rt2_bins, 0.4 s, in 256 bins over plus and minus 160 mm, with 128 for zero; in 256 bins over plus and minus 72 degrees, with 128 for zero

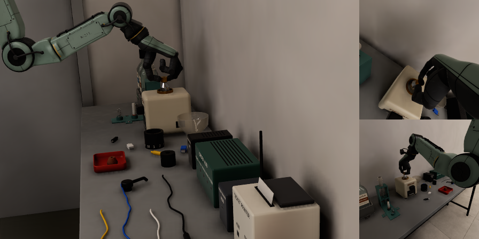R 565 -240 168, 1 0 -100, 93 -36 1, 9, tips 23 36 129, 25 74 131, 8 54 76, -14 51 67. Camera -233 -1767 528, 47 84 -27, 86 -50 -6

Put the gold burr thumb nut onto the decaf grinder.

0 128 128 128 128 129 128 225 128 125 129 128 131 128 128 128 128 128 128 128
